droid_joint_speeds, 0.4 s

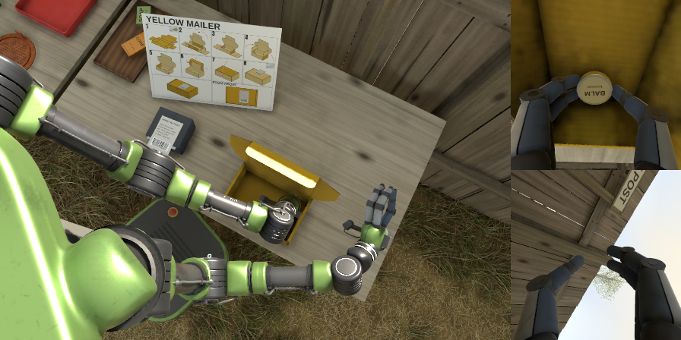R joints 40 6 95 58 -53 -98, 624 -419 1154, 85 46 27, -47 42 78, 32, tips 0 -25 145, 12 24 147, -12 23 146. L joints -61 35 44 -42 -74 -89, 433 -269 885, 2 -2 -100, 94 33 1, 44, tips 0 30 145, 12 -31 147, -12 -31 146. Torso joints 749. Base. Camera 221 -359 2179, 18 20 -96, 75 -66 0

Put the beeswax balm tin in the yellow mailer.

[0.00, 0.00, 0.00, 0.00, 0.00, 0.00, 0.75, 0.000, 0.000, 0.000, 0.000, 0.000, 0.000, 0.000, 0.000, 0.000, 0.00, 0.04, -0.12, -0.02, 0.06, 0.06, 0.77, 0.000, 0.000, 0.000, 0.000, 0.000, 0.000, 0.000, 0.000, 0.000, 0.000, 0.000, 0.000, 0.000]
